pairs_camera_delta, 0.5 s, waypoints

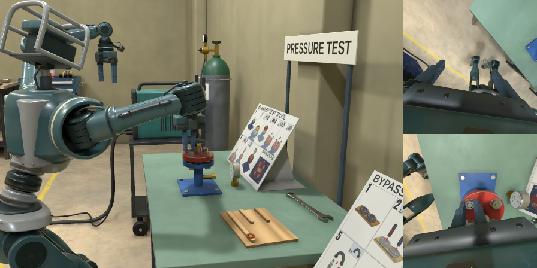R -46 50 1457, 0 98 22, 92 -8 38, 18. L -405 -236 1699, 0 98 21, 65 16 -74, 110. Base. Camera 499, 0 -98 -21

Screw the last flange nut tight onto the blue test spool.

R: position x=+0 y=+0 z=-1 rotation rx=+0.0 ry=-16.8 rz=-3.6 grip=+15 | L: position x=+0 y=+0 z=+0 | base forward=+0 left=+0 turn_left=+0.0
